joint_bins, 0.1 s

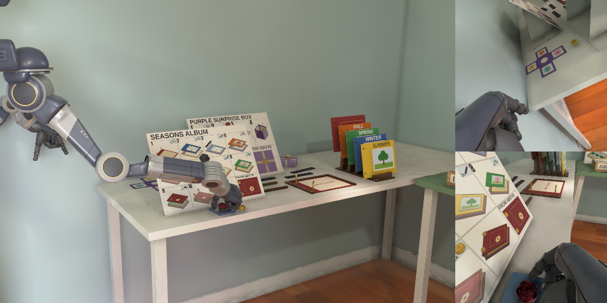R joints 45 48 -22 32 65 -53 -23, 624 -440 24, 20 55 -81, 94 -34 0, 30, tips 15 14 125, 15 76 125, 6 44 74, -10 40 65, -22 39 59. L joints -4 -13 -1 144 5 -91 -1, 326 154 169, 4 -6 -100, -99 15 -5, 71, tips 15 12 123, 15 -104 124, 6 -44 74, -10 -40 66, -21 -39 60. Torso joints 586. Base. Camera -545 -1441 568, 75 63 -22, 64 -77 0

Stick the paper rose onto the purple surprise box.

128 128 128 128 128 128 128 72 128 129 128 128 128 128 128 128 128 128 128 128 128 128 128 128 128 128 128 128 128 128 189 128 128 128 128 128 128 128 128 128 128 128 128 128 128 128 128 128 128 128
